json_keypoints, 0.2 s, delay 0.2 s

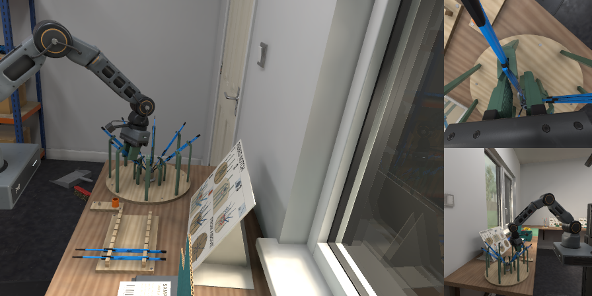R 495 125 135, -20 -15 -97, -65 76 1, 20. Base. Camera 527 -1009 664, 24 89 -38, 97 -21 13
{"arm": {"points": [518.5, 142.8, 251.7, 507.9, 109.3, 135.2, 481.7, 140.1, 135.8]}, "base": [0.0, 0.0, 0.000]}

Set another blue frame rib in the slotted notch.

{"arm": {"points": [523.5, 132.1, 296.3, 521.6, 101.9, 178.5, 491.2, 128.6, 179.0]}, "base": [0.1, 0.0, 0.000]}
